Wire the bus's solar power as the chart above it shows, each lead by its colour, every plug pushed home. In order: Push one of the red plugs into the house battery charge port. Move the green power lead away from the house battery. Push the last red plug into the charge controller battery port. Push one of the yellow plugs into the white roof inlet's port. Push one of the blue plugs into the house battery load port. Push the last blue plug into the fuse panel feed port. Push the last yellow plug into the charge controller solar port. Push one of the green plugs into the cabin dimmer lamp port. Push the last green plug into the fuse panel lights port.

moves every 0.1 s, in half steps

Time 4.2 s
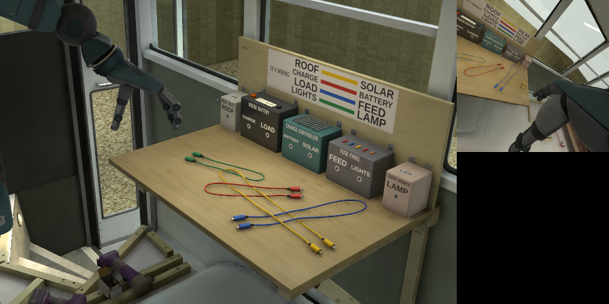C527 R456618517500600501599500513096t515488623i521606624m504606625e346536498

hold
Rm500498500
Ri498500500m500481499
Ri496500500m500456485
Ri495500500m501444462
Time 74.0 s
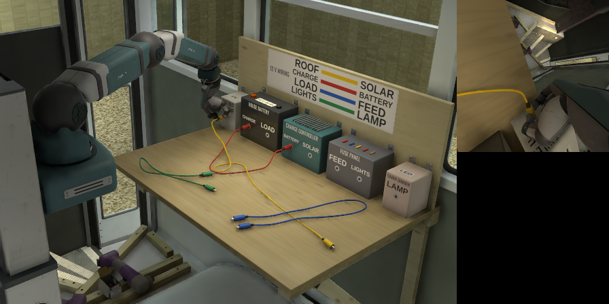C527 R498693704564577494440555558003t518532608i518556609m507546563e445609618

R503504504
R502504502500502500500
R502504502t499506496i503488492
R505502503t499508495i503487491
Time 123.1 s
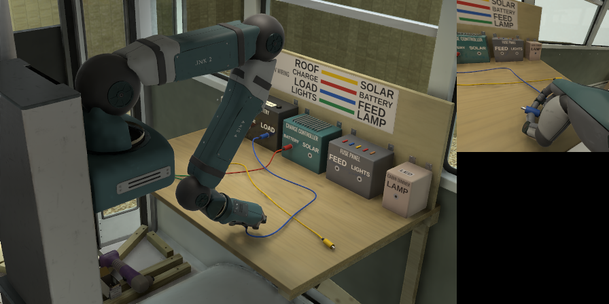C527 R511700549504583556600500494002t518534606i518557608m507545562e515581541

R515524483492502501500
R508522488496502501500
R503514493
hold
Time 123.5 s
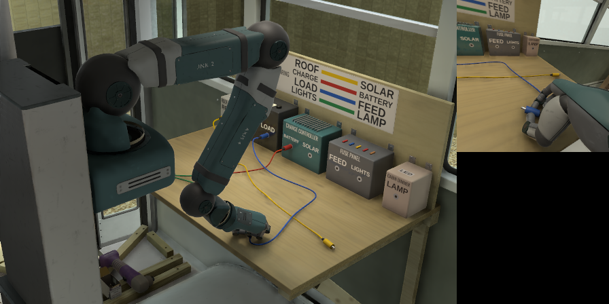C527 R513705546504585553600500492002t518534606i518557608m507545562e517583538

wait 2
Rt500503499i501495498
Rt500501500i500499500
Rt500498500i500502500
Rt500495501i500504499
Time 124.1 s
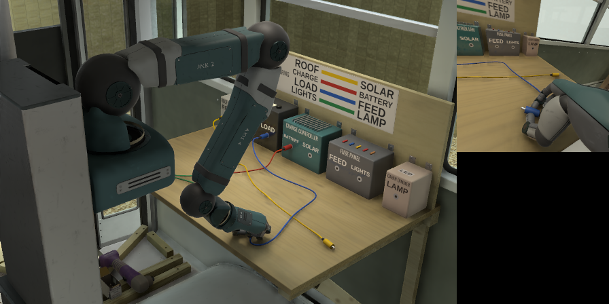C527 R513705546504585553600500492004t518533607i518558609m507545562e517583538

Rt499489499i499512498m500499503
Rt497479503i498522498m500499506
Rt497487500i498517499m500500507
Rt498493500m500500506
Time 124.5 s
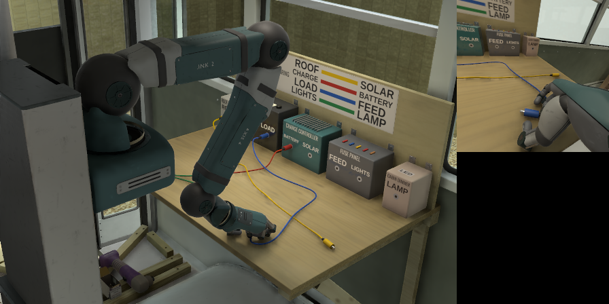C527 R513704546504585553600500492025t517519608i517574607m507544566e517583538

Rt498498498i499501500m499500506
Rt499499499
hold
Rm500500501
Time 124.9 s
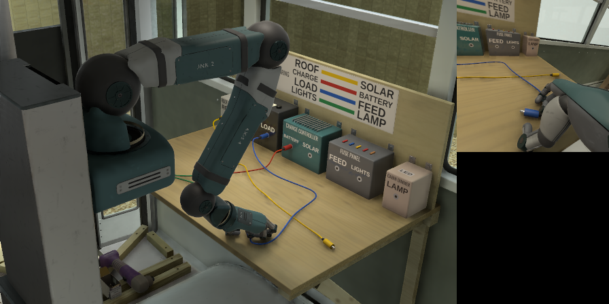C527 R513704546504585553600500492030t516515607i516578607m506544573e517583538

hold
Rm500500501
R500498500
R502492500
